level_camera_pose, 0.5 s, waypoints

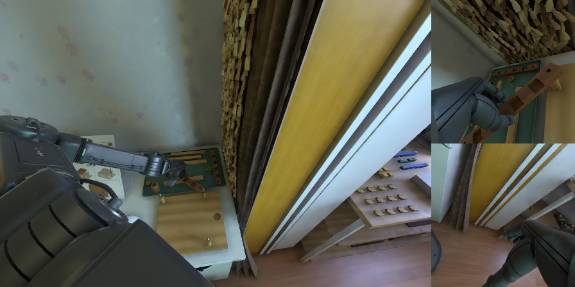R 311 863 -93, -3 100 -9, 31 10 94, 81, tips 13 -10 103, 18 89 104, 3 90 105, -11 90 102, -24 88 86. L -149 627 428, -1 100 1, -57 0 -82, 18, tips 13 -27 105, 18 -57 107, 2 -57 107, -8 -34 56, -17 -33 50. Base. Head 35 45. Camera 1493, 0 70 71, 100 0 0
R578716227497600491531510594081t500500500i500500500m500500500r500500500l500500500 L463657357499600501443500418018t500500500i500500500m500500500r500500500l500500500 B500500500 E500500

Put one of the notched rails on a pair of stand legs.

L486658327500600500403500474003t500491498i500505499m500504499l499500499 E499500
